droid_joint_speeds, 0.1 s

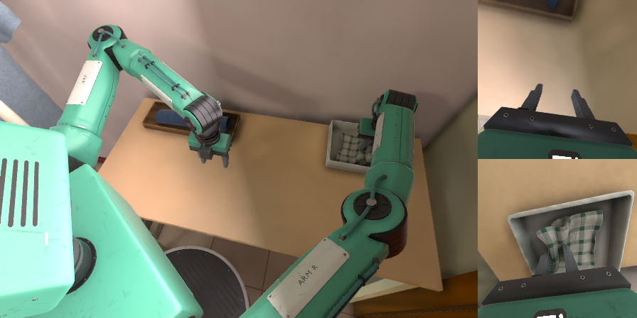R joints 95 5 -115 32 -65 78 -9, 827 -121 35, 5 3 -100, -55 83 0, 23. L joints 103 45 -97 133 98 -85 120, 406 155 93, 0 0 -100, 55 -83 0, 60. Torso joints 486. Base. Camera 211 -235 751, 32 44 -84, 75 -66 -6

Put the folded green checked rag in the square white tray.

[0.22, 0.15, 0.03, 0.32, 0.01, 0.10, 0.14, 0.69, 0.00, 0.00, 0.00, 0.01, 0.00, 0.00, 0.01, 0.45, -0.001, 0.000, 0.000, 0.00]
